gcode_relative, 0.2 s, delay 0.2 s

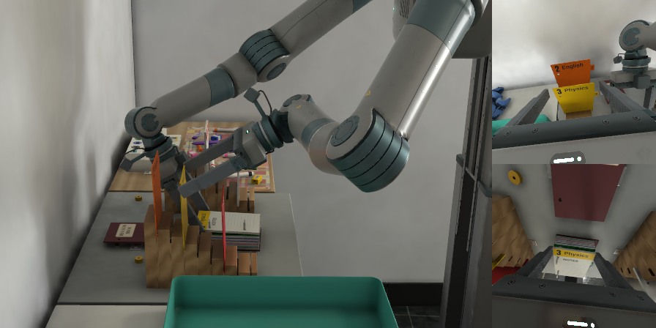R 564 5 58, -48 2 -88, -5 -100 0, 104. L 576 191 229, 86 0 -50, -1 -100 0, 128. Base. Camera 477 1567 760, -1 -94 -34, -100 1 1

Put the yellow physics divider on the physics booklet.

T1 G91 G1 X0.1 Y0.1 Z0.0 A-0.4 B0.4 C0.0 S128.0
T2 G91 G1 X0.0 Y0.0 Z0.0 A0.0 B0.0 C0.0 S89.7
